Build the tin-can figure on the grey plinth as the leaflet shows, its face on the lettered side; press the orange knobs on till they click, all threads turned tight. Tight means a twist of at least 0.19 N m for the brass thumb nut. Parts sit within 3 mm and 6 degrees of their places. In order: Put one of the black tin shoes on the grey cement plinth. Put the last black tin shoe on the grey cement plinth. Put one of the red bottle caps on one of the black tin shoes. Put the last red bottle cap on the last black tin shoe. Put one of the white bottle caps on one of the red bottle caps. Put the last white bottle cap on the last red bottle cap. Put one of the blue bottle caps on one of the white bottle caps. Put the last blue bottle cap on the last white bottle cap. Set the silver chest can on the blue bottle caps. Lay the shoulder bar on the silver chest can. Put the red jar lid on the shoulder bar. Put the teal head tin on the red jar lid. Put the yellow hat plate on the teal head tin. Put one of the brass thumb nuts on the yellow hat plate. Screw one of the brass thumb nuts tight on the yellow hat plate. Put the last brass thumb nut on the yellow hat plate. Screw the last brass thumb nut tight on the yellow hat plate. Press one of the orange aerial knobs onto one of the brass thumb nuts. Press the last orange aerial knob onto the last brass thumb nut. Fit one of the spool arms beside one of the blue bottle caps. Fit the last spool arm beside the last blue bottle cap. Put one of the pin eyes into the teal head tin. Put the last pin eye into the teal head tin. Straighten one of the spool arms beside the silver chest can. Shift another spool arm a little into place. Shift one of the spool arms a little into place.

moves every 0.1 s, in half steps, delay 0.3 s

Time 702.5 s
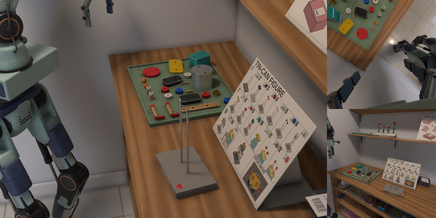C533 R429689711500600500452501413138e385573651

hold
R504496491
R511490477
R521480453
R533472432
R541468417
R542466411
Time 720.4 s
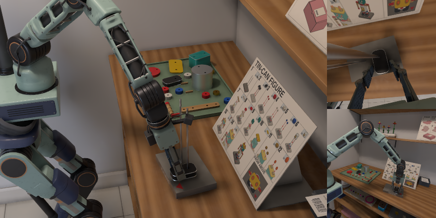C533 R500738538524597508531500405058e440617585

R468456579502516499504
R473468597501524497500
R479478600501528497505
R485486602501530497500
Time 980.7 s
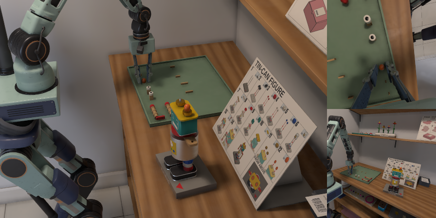C533 R470746692500600501403500476022e428607659

hold
hold
R500482500
R502462495
R506442472500502500500
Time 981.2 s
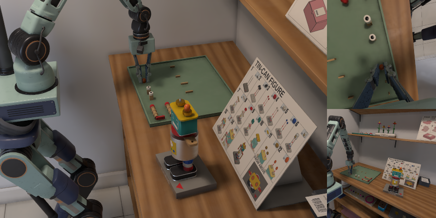C533 R470746692500600501403500476016e428607659

R514430448
R519430427500504500500
R522436415500508500500
R523442412498510501500
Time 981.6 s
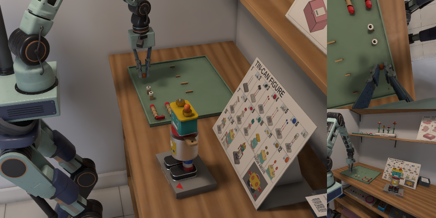C533 R471737688501600501403501476016e424603655

R524444409498510501500
R524446407498510501500
R525448404498510501500
R525450404498510501500
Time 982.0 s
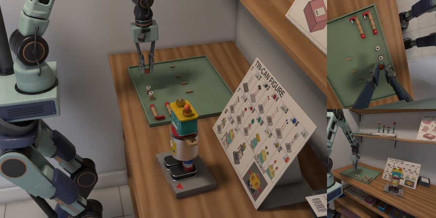C533 R476723669501600501402501482016e417595643

R524450402498510501500
R526452401498510501500
R526454401498512501500
R526456401498512501500
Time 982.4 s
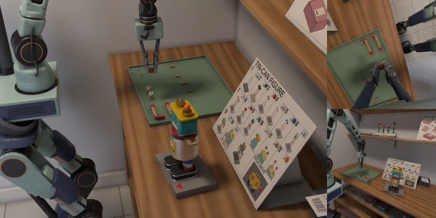C533 R480713651501600501401501488016e412591634

R525456404499510498500
R527458403499510498500
R527458399498510501500
R527460399498510501500
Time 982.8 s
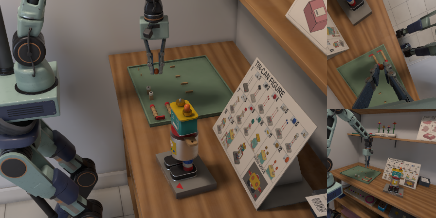C533 R486701627500600501400500497016e410590628

R525460400498510501500
R525460400497510499500
R526464401499510498500
R526464397500512500500
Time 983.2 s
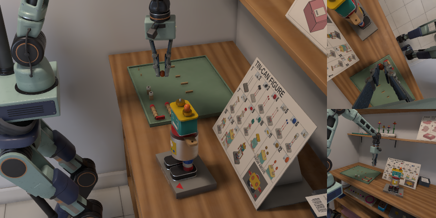C533 R492692606501600501400500505016e412590624

R526468397498512501500
R527470399497510499500
R527470399499508498500
R524478402500506500500
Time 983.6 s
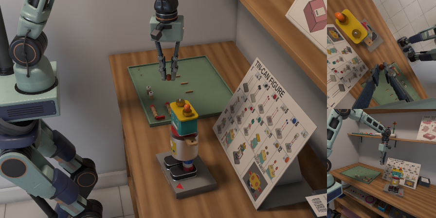C533 R497684584500600501401500513016e418593618

R524486409500504500500
R519500432
R510510459
R504510482497500499500
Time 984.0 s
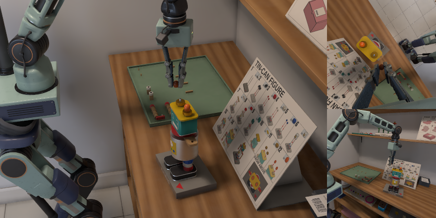C533 R503678562500600500402500519016e428599610

hold
hold
hold
hold
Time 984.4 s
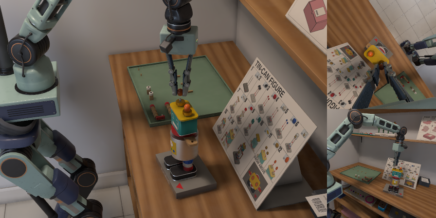C533 R505679554500600500402500519016e434604605

R500502500
R500504500
R500508500
R500508500
R500508500
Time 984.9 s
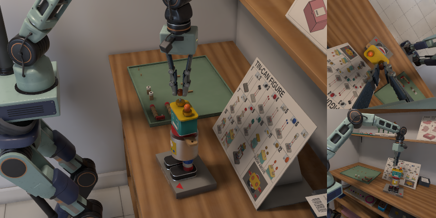C533 R505679554501600500402501519016e433604605

R500508500
R500510500
R500510500
R500510500
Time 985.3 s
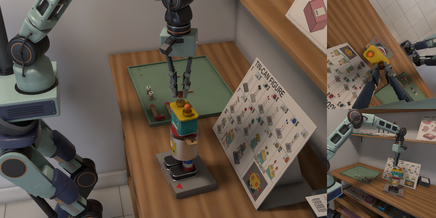C533 R505681554501600500402501519016e434604605

R500510500
R500510500
R500510500
R500514500
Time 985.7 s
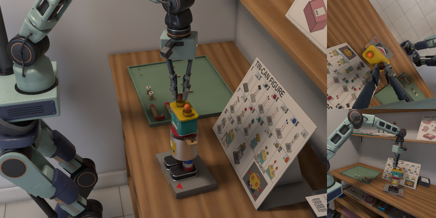C533 R505683554500600500402500519016e434604605

R500518500
R500522500
R500526500
R500526500
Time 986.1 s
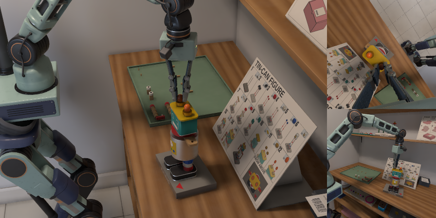C533 R505684554501600499402501519016e434604605

R502502499500500500500
hold
hold
hold
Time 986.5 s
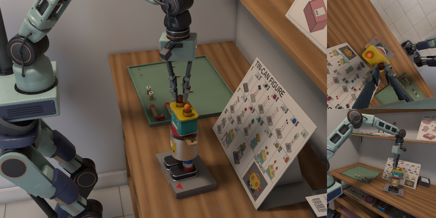C533 R505684554502600499402502519016e434604605

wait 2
R500496500500502500500
R500494500
hold
R500492500
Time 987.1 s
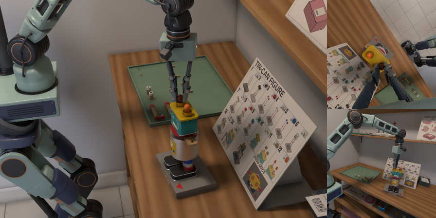C533 R505684554501600499402501519016e434604605

hold
hold
R498500501
hold
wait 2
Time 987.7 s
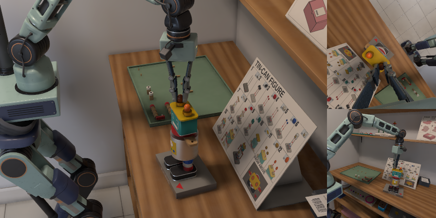C533 R505684554501600499402501520016e434604605

R500500500500500500500
hold
hold
hold
R500500500500500500513
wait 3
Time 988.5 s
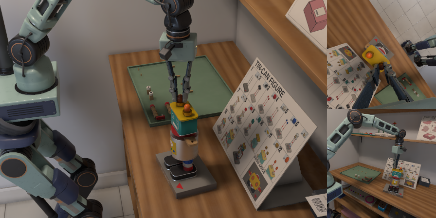C533 R505684554501600499402502520016e433604605

hold
hold
R500478500
R499456503501500502500
R495444512
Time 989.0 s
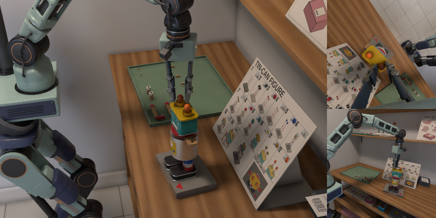C533 R505684554501600499402502520029e433604605

R493450526504498500500
R486476552511494499500
R479508573517492498500
R476534584523490497500
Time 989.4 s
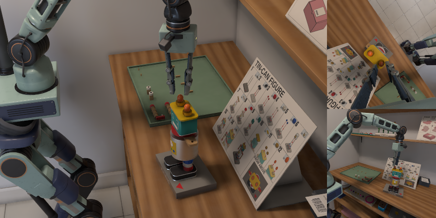C533 R505678555501600500402501520029e432603606

R474550590528486497500
R474558590530486498500
R476560584530486498497
R476566584533486499500
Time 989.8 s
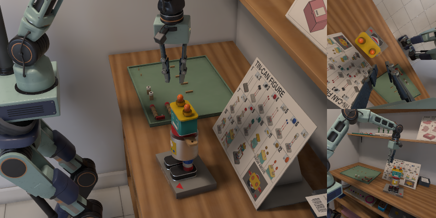C533 R501677569503599511401501514029e426598609

R476568582533486499500
R476570582532486502500
R476570582532486502500
R477570579532486502500
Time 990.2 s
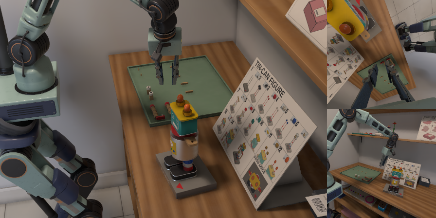C533 R495690588502594533400501504026e424597609

R476570577530486502500
R477570574529486503500
R478572576531486504500
R476574577531486504500
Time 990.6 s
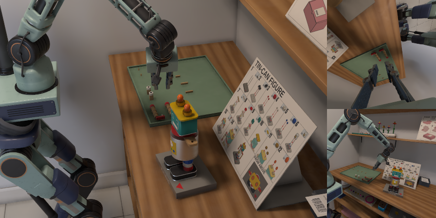C533 R491704604497585552400500494026e429601605

R477572574530486505500
R477568570522490504500
R482562561515494503500
R484548548508496503500
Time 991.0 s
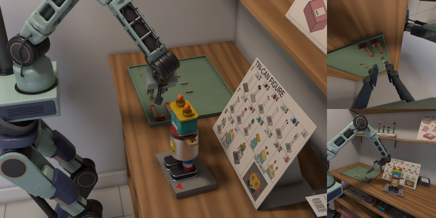C533 R486721622487569571402500482026e440610600

R489532532
R496514513
hold
hold
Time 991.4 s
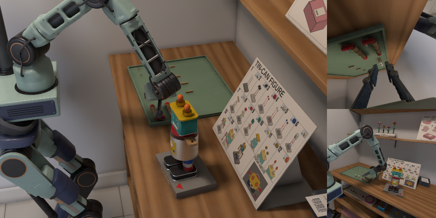C533 R481735636480559578403500476026e449621598

hold
R500500500
R500508500502500499500
R500520500
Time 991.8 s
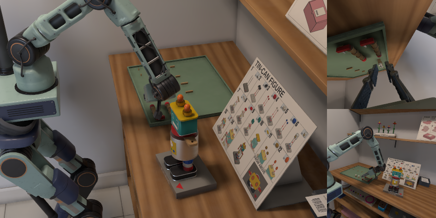C533 R481736638480559578403500476026e450622599

R500530500
R500538500
R500536500499502498500
R500526500
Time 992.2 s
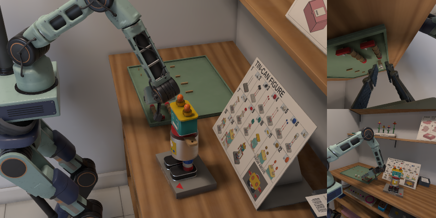C533 R481739638480558579403500476026e451623598

R500514500
R500508500500500500500
hold
hold
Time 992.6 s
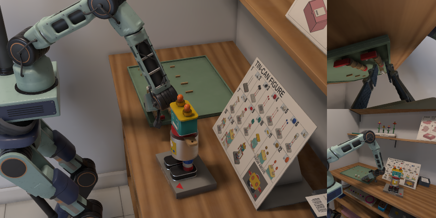C533 R481745638481559579403501476026e454628596

R500498500500500500474
hold
hold
hold
hold
